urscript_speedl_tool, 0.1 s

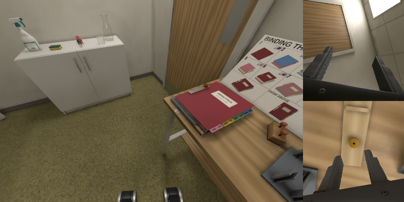R 767 312 -61, 0 100 -1, 82 0 -57, 39. L -401 24 207, 39 -62 68, -21 -78 -59, 70. Base. Camera 414, 0 71 71, 100 0 0

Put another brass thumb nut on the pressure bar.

speedl(in_tool([0.000, 0.000, 0.000, 0.00, 0.00, 0.00]), a=5) # right
rq_move(165) # right
speedl(in_tool([0.000, 0.000, 0.000, 0.00, 0.00, 0.00]), a=5) # left
rq_move(92) # left
set_base([0.000, 0.000, 0.00])
